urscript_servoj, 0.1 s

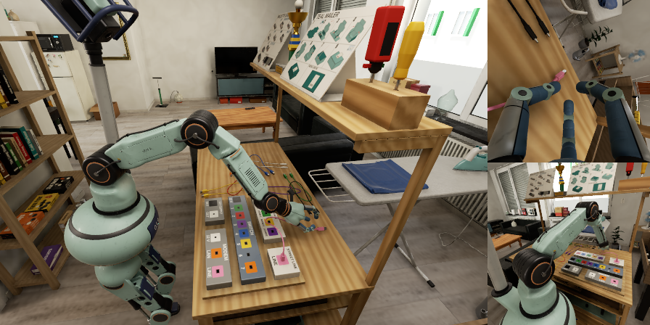R joints 15 57 86 139 26 -93, 745 -126 899, 82 7 -57, 36 -84 41, 29, tips 0 -23 146, 19 11 146, -20 11 146. Torso joints 315. Base. Camera 353 -772 1580, 14 85 -50, 99 -16 0
servoj([0.2542, 0.9900, 1.4923, 2.4336, 0.4576, -1.6183])
rq_move(202)
set_thumb([0.000, -0.023, 0.146])
set_index([0.019, 0.011, 0.146])
set_middle([-0.020, 0.011, 0.146])
set_torso([0.315])
set_base([0.000, 0.000, 0.0000])

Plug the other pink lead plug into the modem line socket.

servoj([0.2513, 1.0122, 1.4734, 2.4428, 0.4603, -1.6272])
set_thumb([0.000, -0.022, 0.146])
set_base([0.000, 0.000, 0.0002])
